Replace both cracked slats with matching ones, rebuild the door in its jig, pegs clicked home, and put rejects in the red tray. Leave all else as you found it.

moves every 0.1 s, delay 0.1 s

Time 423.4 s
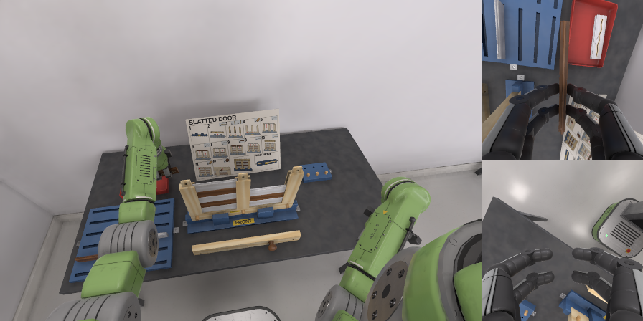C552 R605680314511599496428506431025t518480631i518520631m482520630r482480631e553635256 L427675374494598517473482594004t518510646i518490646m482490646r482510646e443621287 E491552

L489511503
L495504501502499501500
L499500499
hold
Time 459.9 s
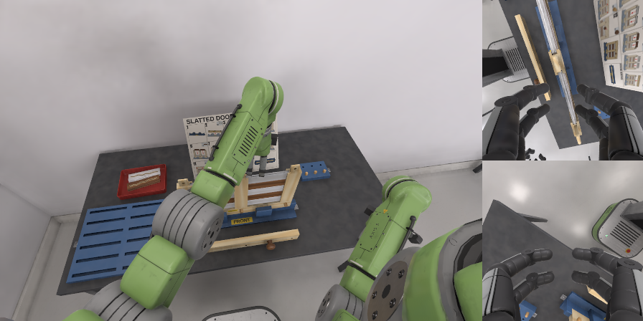C552 R605678314511599496428506431025t518480631i518520631m482520630r482480631e553635256 L511639356501600500517499599040t518528646i518472647m482473647r482528647e477594288 E491552

L468498492500516501500
L472499493499514501500
L478499495499511501500
L485499496500507500500
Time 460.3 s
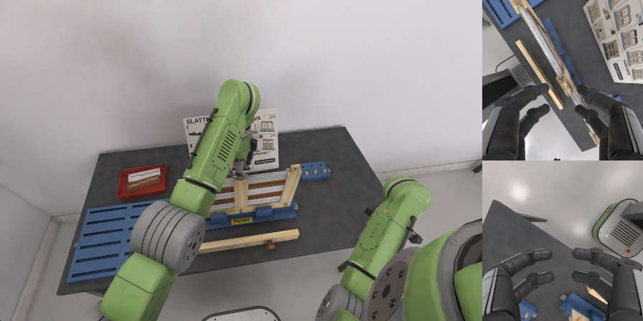C552 R605678314511599496428506431025t518480631i518520631m482520630r482480631e553635256 L499638353500600501539499592040t518528646i518472647m482472647r482528647e470594283 E491552

L492499498500504500500
hold
hold
hold
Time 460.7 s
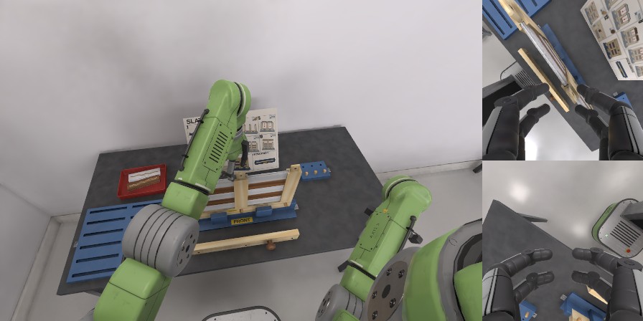C552 R605678314511599496428506431025t518480631i518520631m482520630r482480631e553635256 L495638352500600500545500589040t518528646i518472647m482472647r482528647e468594282 E491552

B499498502
B496492509
B492483519
B488473529
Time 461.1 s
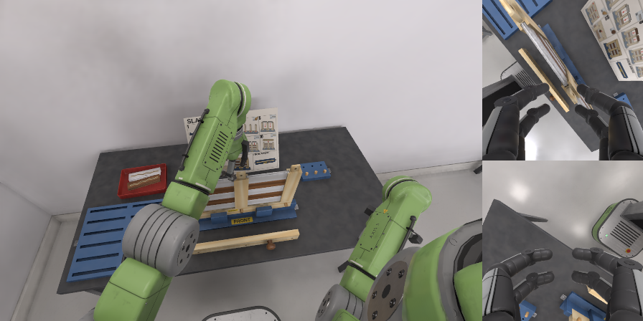C552 R606678314512599496428506431025t518480631i518520631m482520630r482480631e554635256 L495638352500600500545500589040t518528646i518472647m482472647r482528647e469594282 E491552

L504499497 B485464539
B482457547
B480451554
B478446559
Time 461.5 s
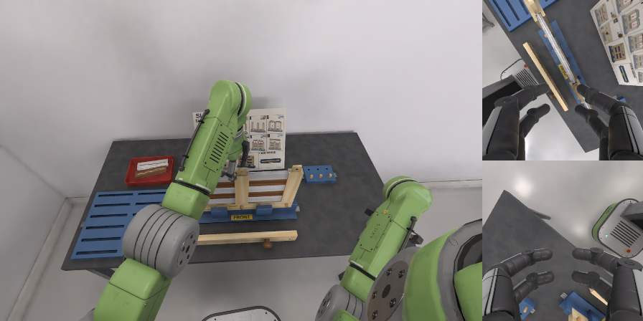C552 R606678314512599496428506431025t518480631i518520631m482520630r482480631e554635256 L495638352500600500545500589040t518528646i518472647m482472647r482528647e469594282 E491552

B477442563
B476440565
B476439566
B476441566
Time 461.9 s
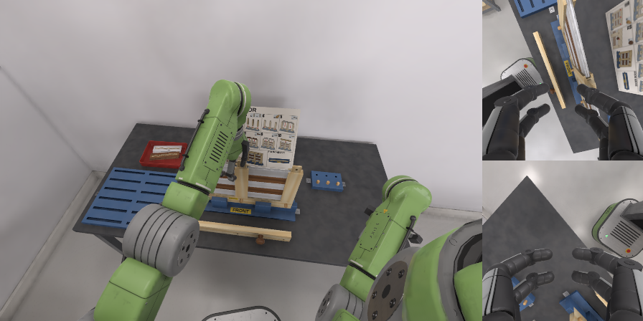C552 R605678314511599496428506431025t518480631i518520631m482520630r482480631e554635257 L495638353500600500545500589040t518528646i518472647m482472647r482528647e469594282 E491552

B477443563
B479447558
B481452552
B483459545
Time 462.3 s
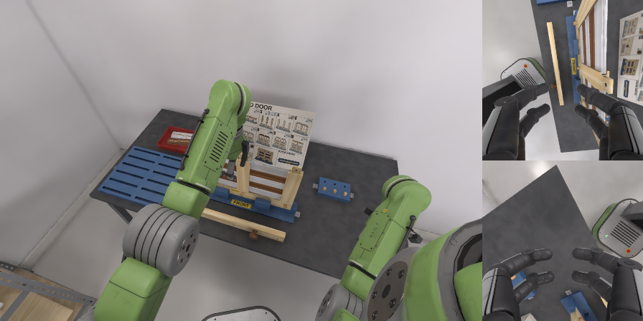C551 R605679314511599496428506431025t518480631i518520631m482520630r482480631e553635257 L494638353500600500545500589040t518528646i518472647m482472647r482528647e467594283 E491552

B486467537
B489475528
B493485517
B497494507
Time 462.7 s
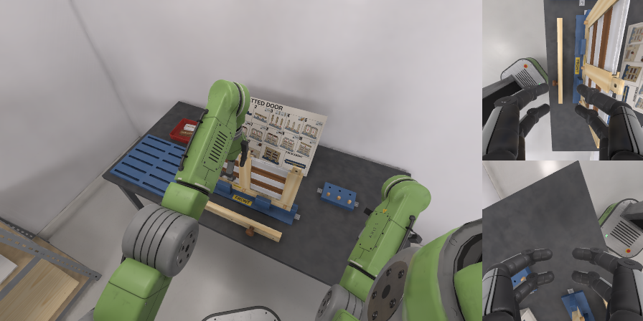C552 R604679314511599496428505431025t518480631i518520631m482520630r482480631e552635257 L494638353500600500545500589040t518528646i518472647m482472647r482528647e466594282 E491552

hold
hold
hold
hold
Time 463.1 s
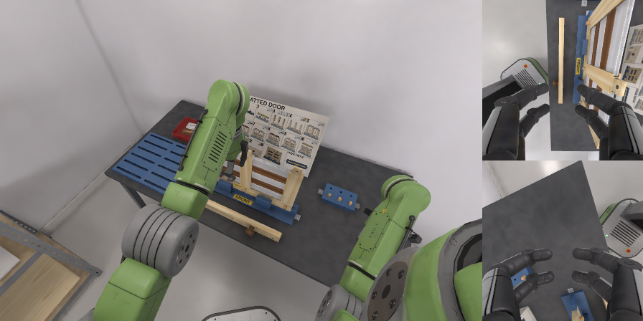C552 R605678314512599496428506431025t518480631i518520631m482520630r482480631e553635256 L494639353500600500545500589040t518528646i518472647m482472647r482528647e468594282 E491552

hold
hold
hold
hold
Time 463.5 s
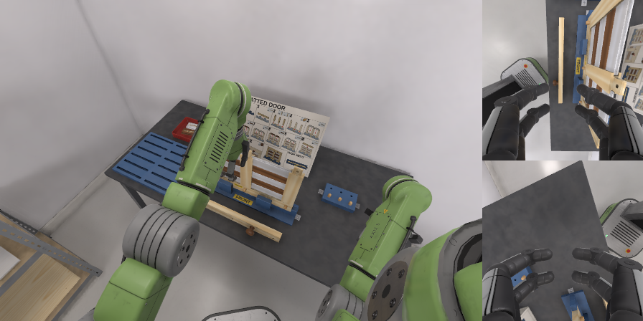C552 R605679314511599496428506431025t518480631i518520631m482520630r482480631e553635256 L495638352500600500545500589040t518528646i518472647m482472647r482528647e468594282 E491552

hold
R499501499 L499501499
R500507499e501507501 L500506498e500507501
R500514499e501515501 L500514498e500515501
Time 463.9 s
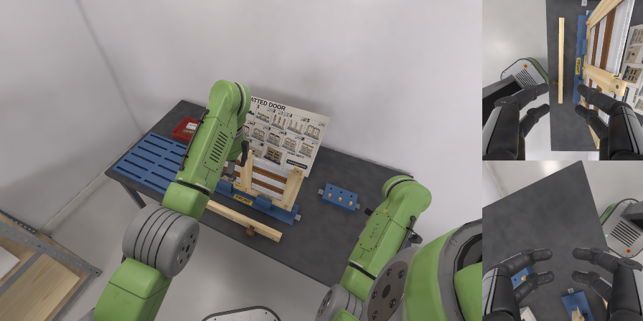C552 R605679314511599496428506431025t518480631i518520631m482520630r482480631e553635256 L495639352500600500545500589040t518528646i518472647m482472647r482528647e468594282 E491552

R500521499e500521500 L499522499e500521501
R499525499e500523500 L499526499e500525500
R499525499e500524500 L499525499e500525500
R499523499e500524500 L499523499e500524501
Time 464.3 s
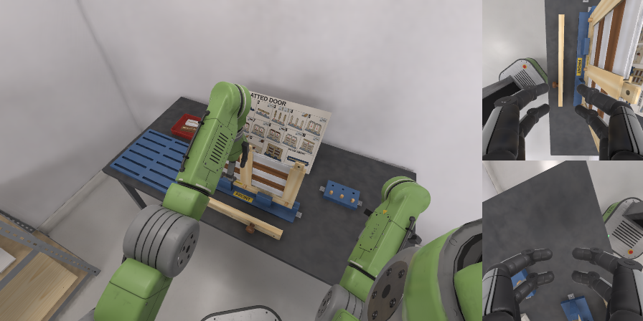C552 R605680314511599496428506431025t518480631i518520631m482520630r482480631e553636256 L495640352500600500545500589040t518528646i518472647m482472647r482528647e468595282 E491552

R499521499e500523500 L499521499e500522501
R499521499e500522500 L499521498e500522501
R499520499e500522501 L499521498e500522500
R499521499e500522501 L499521498e500522501
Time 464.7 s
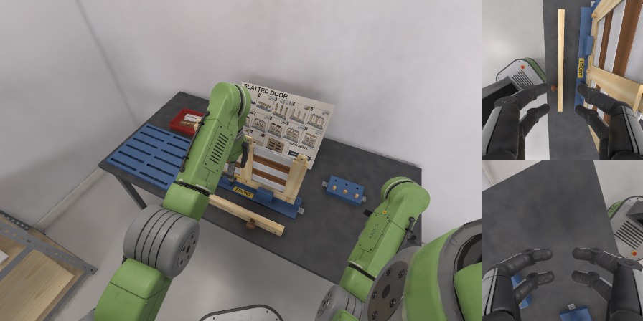C552 R605680314511599496428506431025t518480631i518520631m482520630r482480631e553636256 L495640352500600500545500589040t518528646i518472647m482472647r482528647e468595282 E491552

R499518499e501521501 L499518499e500520501
R499512499e501517501 L499512499e501514501
hold
hold
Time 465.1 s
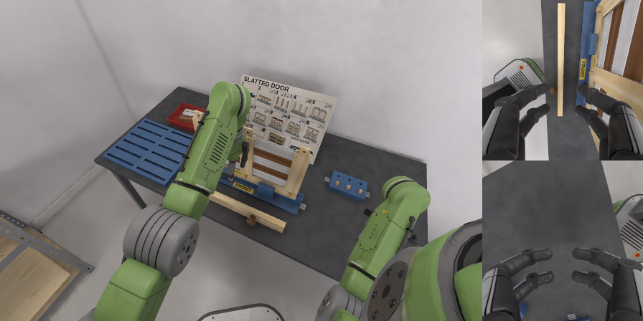C552 R605679314511599496428506431025t518480631i518520631m482520630r482480631e553636256 L495639352500600500545500589040t518528646i518472647m482472647r482528647e468594282 E491552

hold
hold
hold
L499507499
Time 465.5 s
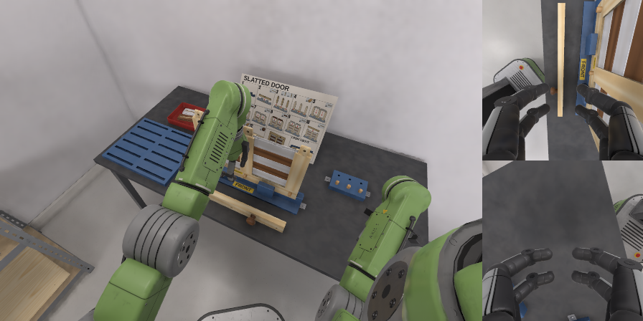C552 R605679314511599496428506431025t518480631i518520631m482520630r482480631e553636256 L495639352500600500545500589040t518528646i518472647m482472647r482528647e468594282 E491552

L499516499
L498527498
L498535498
L498542497
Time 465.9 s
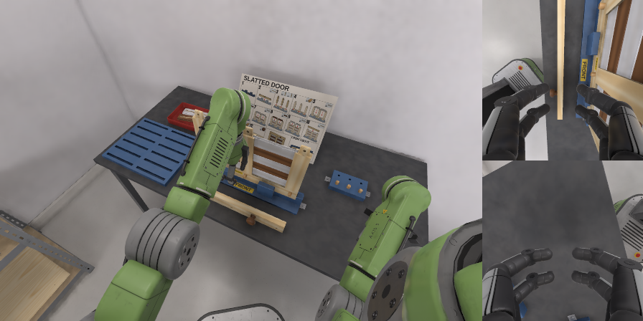C552 R605679314511599496428506431025t518480631i518520631m482520630r482480631e553636256 L494645352500600500545500589040t518528646i518472647m482472647r482528647e468598281 E491552

L498546497
L497548497
L497547498
L498543497
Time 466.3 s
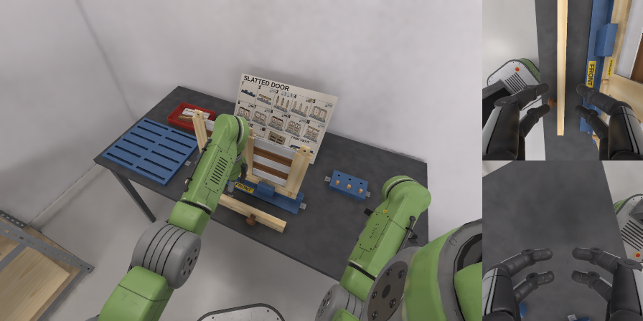C552 R605679314511599496428506431025t518480631i518520631m482520630r482480631e553636256 L494664352499600500545501589040t518528646i518472647m482472647r482528647e467609280 E491552

L498537498501499500500
L498526498
L499518498
L499508499
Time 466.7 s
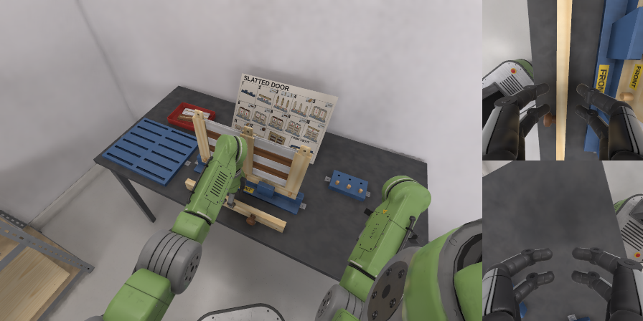C552 R605679314511599496428506431025t518480631i518520631m482520630r482480631e553636256 L493680351499600500544501590040t518528646i518472647m482472647r482528647e467616279 E491552

L499502499500500499500
hold
hold
R500499499 L500507499
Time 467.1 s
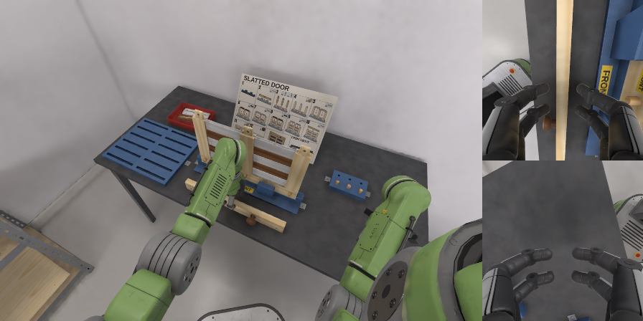C552 R605679314511599496428506431025t518480631i518520631m482520630r482480631e553636256 L493682351500600500544500590040t518528646i518472647m482472647r482528647e466617279 E491552

L500515499
L499519499
L499517499
L499510499
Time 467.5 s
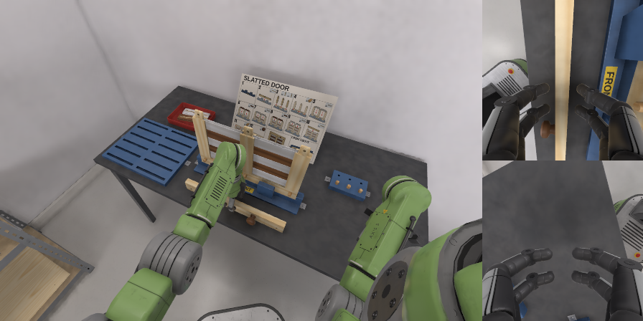C552 R605679314511599496428506431025t518480631i518520631m482520630r482480631e553636257 L493688351500600500544500590040t518528646i518472647m482472647r482528647e467618279 E491552

L500502499501500500500
hold
Lt500498500i500503500m500504500r500496500
Lt500495500i500505500m500506500r500494500
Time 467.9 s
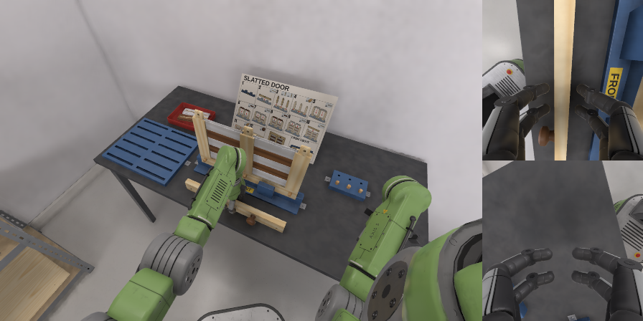C552 R605679314511599496428506431025t518480631i518520631m482520630r482480631e553636256 L493690351500600500544500590040t518528646i518472647m482472647r482528647e467619279 E491552

L499500499i500505500m500506500
Lt500495500i500505500m500506499r500494499
Lt500495500i500505500m500506499r500494499
Lt500495500i500505500m500506500r500494500
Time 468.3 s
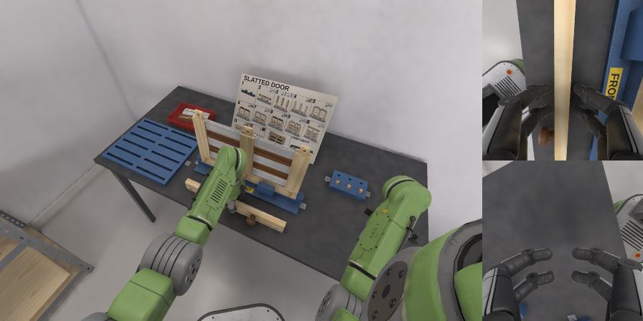C552 R605679314511599496428506431025t518480631i518520631m482520630r482480631e553636257 L493690351500600500544500590030t518523646i518477647m482479647r482522647e467619279 E491552

Lt500495500i500505500m500505500
Lt500495500i500505500m500499500r500496500
Lt500495500i500505500r500499500
Lt500494498i500510496m500512496r500489496
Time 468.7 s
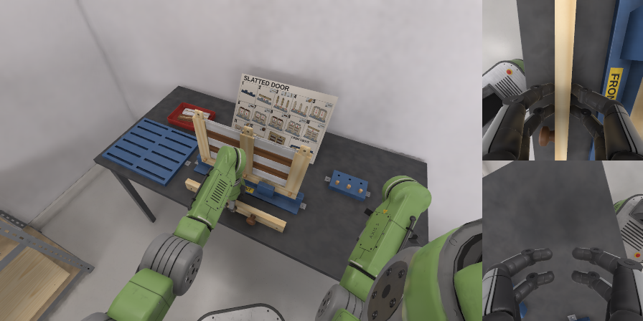C552 R605679314511599496428506431025t518480631i518520631m482520630r482480631e553636257 L493690351500600500544500590019t518517647i518482647m482481647r482517647e467619279 E491552

Lt500482491i500529486m500531486r500471486
Lt500471483i500543472m500544473r500458473
Lt500468481i500545469m500545470r500455469
Lt500469481r500456469
hold
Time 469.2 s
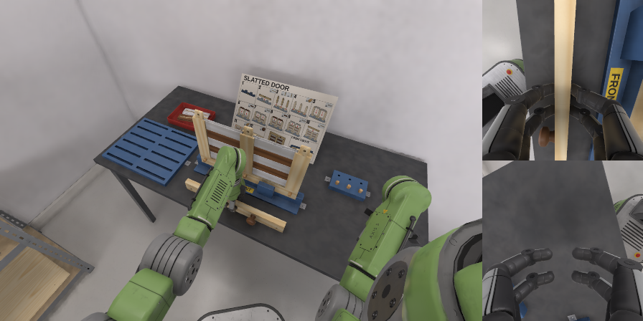C552 R605679314511599496428506431025t518480631i518520631m482520630r482480631e553636256 L493691351500600500544500590015t518515646i518484646m482484646r482515646e467619279 E491552

Lr500457470
Lt500470482m500545470
R499499500 L499497499
R499501505500497501500 L499489499
R499503512500494502500 L499479499
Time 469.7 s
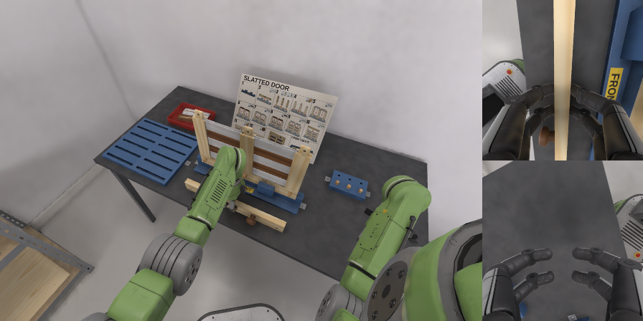C552 R605679314511599496428505431025t518480631i518520631m482520630r482480631e553636256 L493690351500600500544500590015t518515645i518484646m482484646r482515646e467619279 E491552

R500505521500491502500 L500466500
R500506528500488503500 L500457499
R500507533500485504500 L500450500
R499507536501483504500 L500448500
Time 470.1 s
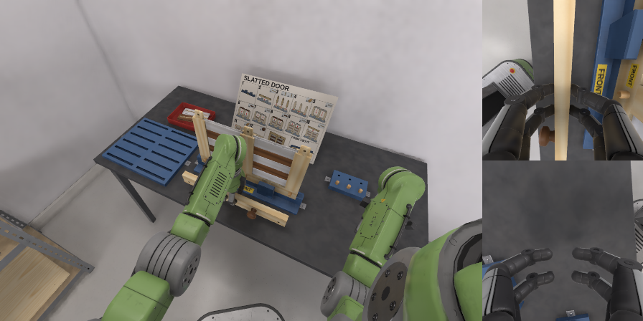C552 R605682324507600497439502421025t518480631i518520631m482520630r482480631e557635263 L493675351500600501544499590015t518515645i518484646m482484646r482515646e466616278 E491552

R498506538501483504500 L500445501
R497504538501483505500e508497517 L500444501e503468508
R496502538501483505500e507499515 L501442501e504464509
R494500539501483505500e507498516 L502442502499499501500e505462511
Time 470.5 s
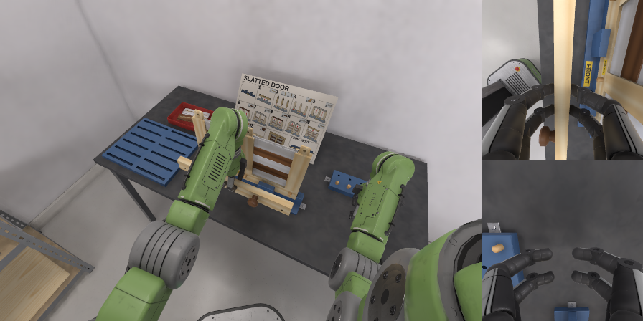C552 R604685340501600498461499408025t518480631i518520631m482520630r482480631e563633274 L494653352500600501544499590015t518515645i518484646m482484646r482515646e467606279 E491552

R492498540501483505500 L504442507e506460515
R491496539501483505500e507489519 L506442512e508457520
R489494538502483505500 L509446518
R487493537502483506500 L511449523
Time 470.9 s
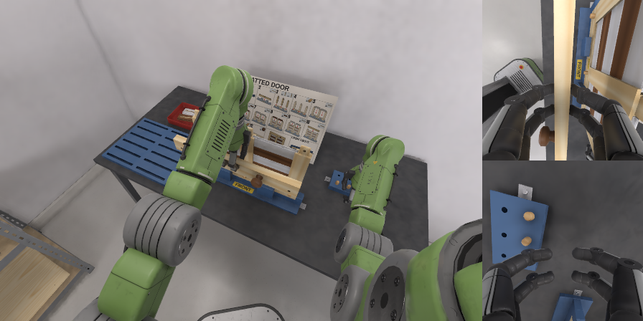C552 R601684357495600499485498401025t518480631i518520631m482520630r482480631e568629288 L496629356499600500543500590015t518515645i518484646m482484646r482515646e469589285 E491552

R487489537502483506500 L513450527
R487493533502485505500 L514455529
R490505524502489503500e504480522 L516466532e515475536
R494518512502494502500e502489513 L516480533e515482535
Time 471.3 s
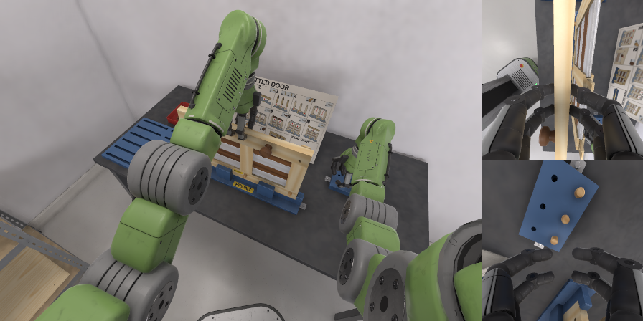C552 R595682372487599498508499400025t518480631i518520631m482520630r482480631e572620301 L502610368499600499543502590015t518515645i518484646m482484646r482515646e474570297 E491552

R497522503e502497506 L513493527e511487526
R499517499 L509500518502500499500e507491516
R499508498 L504502508
R499502497 L501500501
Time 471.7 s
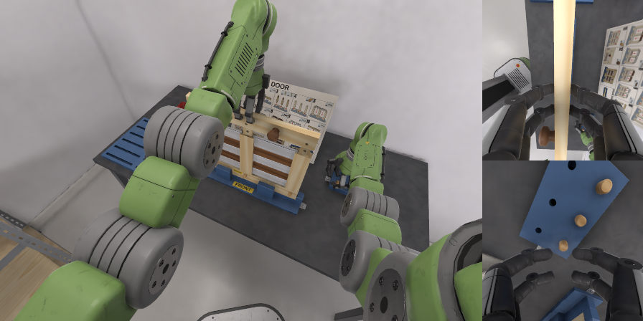C552 R594690374486599498511500401025t518480631i518520631m482520630r482480631e572617304 L507608378499600499543502590015t518515645i518484646m482484646r482515646e479563308 E491552

hold
hold
hold
hold
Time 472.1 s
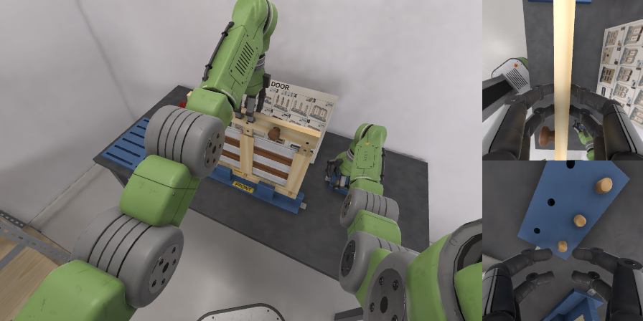C552 R594690374486599498511500401025t518480631i518520631m482520630r482480631e572618304 L507608379499600500543500590015t518515645i518484646m482484646r482515646e480563309 E491552

hold
hold
hold
L498501497500500499500
L497503496
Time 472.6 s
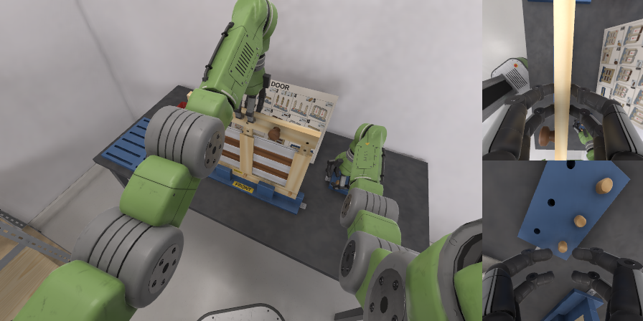C552 R594690374486599498511500401025t518480631i518520631m482520630r482480631e572618304 L507608379499600500543500590015t518515645i518484646m482484646r482515646e480563308 E491552

L497507497500501499500
L498509497
hold
hold
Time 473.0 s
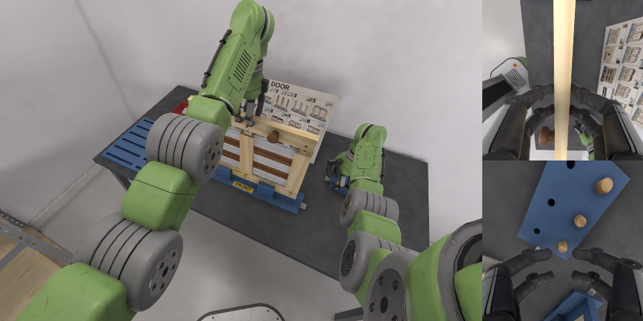C552 R594690374486599498511500401025t518480631i518520631m482520630r482480631e572618304 L507611379500600500544500590015t518515645i518484646m482484646r482515646e479566308 E491552

hold
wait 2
L498498497
hold
hold
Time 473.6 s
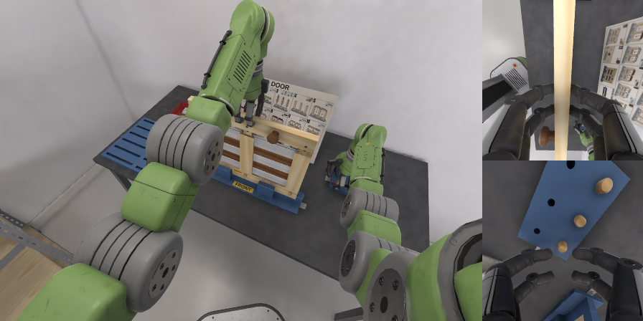C552 R594690374486599498511500401025t518480631i518520631m482520630r482480631e572618304 L507611378500600500544500590015t518515645i518484646m482484646r482515646e479567308 E491552

hold
L498506497
L498513497
L498514498
L499510498
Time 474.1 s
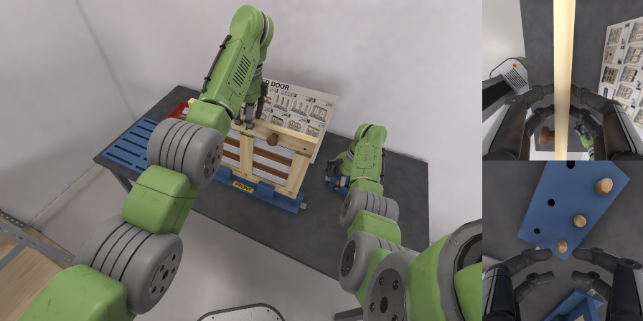C552 R594690374486599498511500401025t518480631i518520631m482520630r482480631e572618304 L507614378500600500544500590015t518515645i518484646m482484646r482515646e479570308 E491552

L499505497
L499501497
Li500545468m500545469r500457471
hold
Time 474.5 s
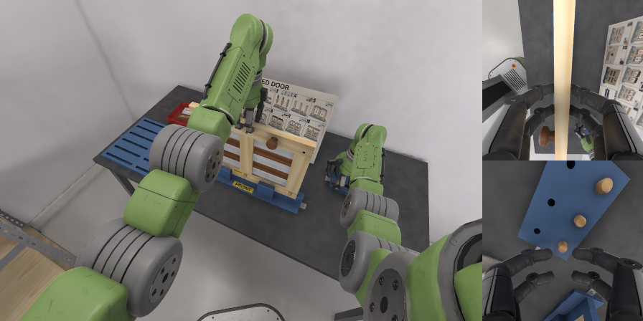C552 R594690374486599498511500401025t518480631i518520631m482520630r482480631e572618304 L507617378500600500544500590015t518515645i518484646m482484646r482515646e479572308 E491552

R499499499
R499502499
R499506498
R499508498
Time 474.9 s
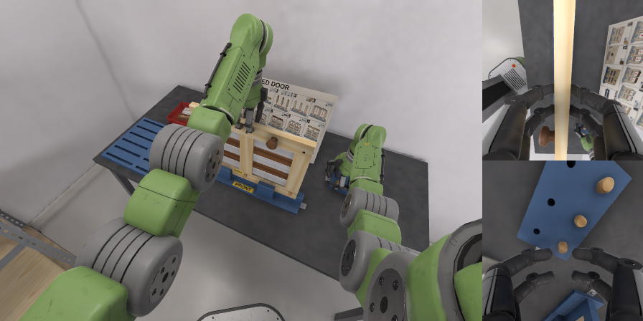C552 R594691374486599498511500401025t518480631i518520631m482520630r482480631e572618305 L507617378500600500544500590015t518515645i518484646m482484646r482515646e479572308 E491552

R499507498500500499500
R499504498
hold
hold
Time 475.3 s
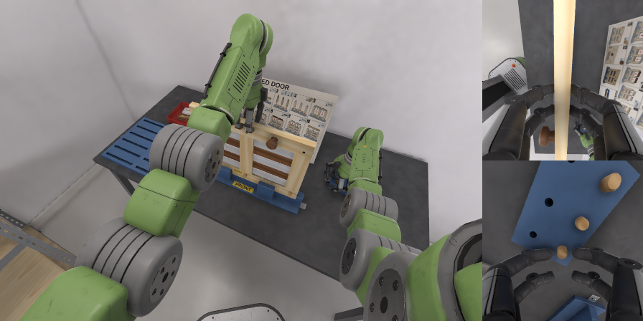C552 R594694374486599498511500401025t518480631i518520631m482520630r482480631e572618305 L507617378500600500544500590015t518515645i518484646m482484646r482515646e479572308 E491552

R499498499t500503500i500497500m500497500r500503500
Rt500505500i500495500m500495500r500505500
Ri500495500
Rt500504500i500495500m500495500r500505500
Rt500503500i500495500m500495500r500505500
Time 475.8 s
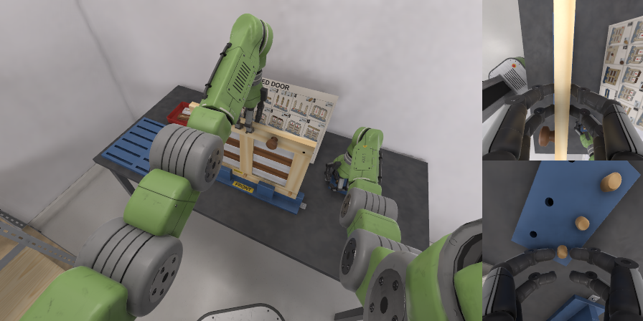C552 R594694374486599498511500401016t518484631i518517631m482516630r482484631e572618305 L507617378500600500544500590015t518515645i518484646m482484646r482515646e479572308 E491552

Rt500503500i500495500m500495500r500505500
Rt500498500i500499500m500495500r500505500
Ri500501500m500495500r500505500
Rm500495500r500505500
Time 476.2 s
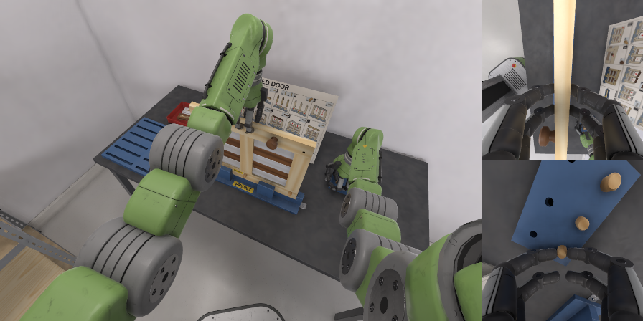C552 R594694374486599498511500401011t518486631i518513631m482511631r482489631e572618305 L507617378500600500544500590015t518515645i518484646m482484646r482515646e479572308 E491552

Rm500495500r500505500
Rt500506498i500493497m500495497r500505497
Rt500514493i500481489m500484489r500516489
Rt500503500i500499500m500498500r500503500
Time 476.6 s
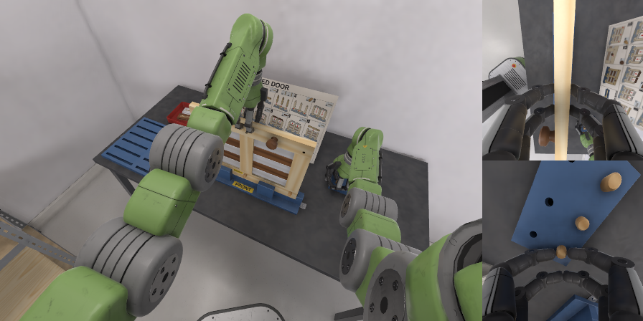C552 R594694374486599498511500401012t518485631i518513631m482506631r482493631e572618305 L507617378500600500544500590015t518515645i518484646m482484646r482515646e479572308 E491552

Rt500507496i500490494m500489494r500511494
Rt500514491i500479486m500479485r500521485
Rt500519486i500472477m500472475r500527475
hold
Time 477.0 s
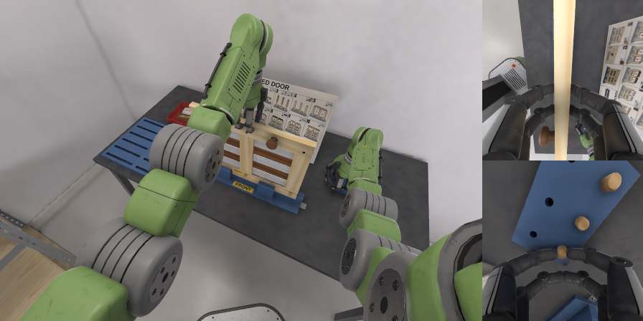C552 R594694374486599498511500401008t518487630i518512630m482506631r482494631e572618305 L507617378500600500544500590015t518515645i518484646m482484646r482515646e479572308 E491552

Rt500520486i500471478m500472476r500528476
hold
hold
hold
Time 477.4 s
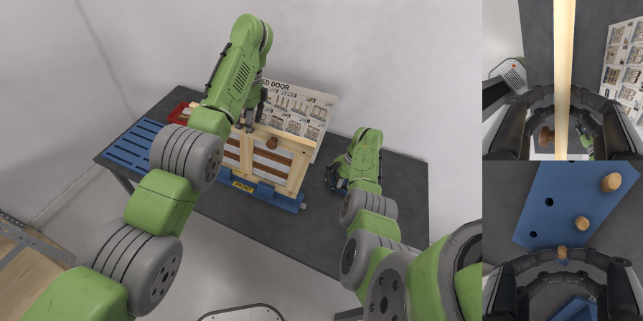C552 R594694374486599498511500401008t518488630i518512630m482505630r482495630e572618305 L507617378500600500544500590015t518515645i518484646m482484646r482515646e479572308 E491552

R499491499
R499482499
R499475498
R498472496
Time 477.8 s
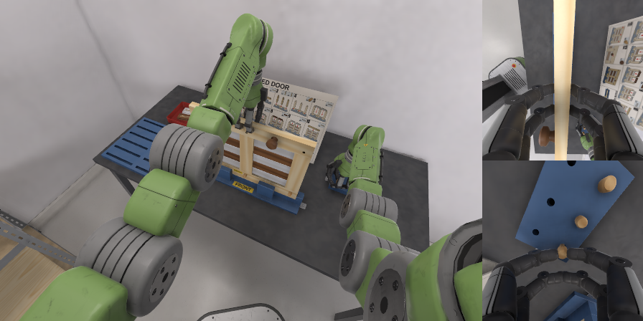C552 R594691374487599498511500401008t518488630i518513631m482505630r482495630e572618304 L507617378500600500544500590015t518515645i518484646m482484646r482515646e479572308 E491552

R495470485501499496500
R491469473502498492500
R485475459502497488500
R481481452503496485500
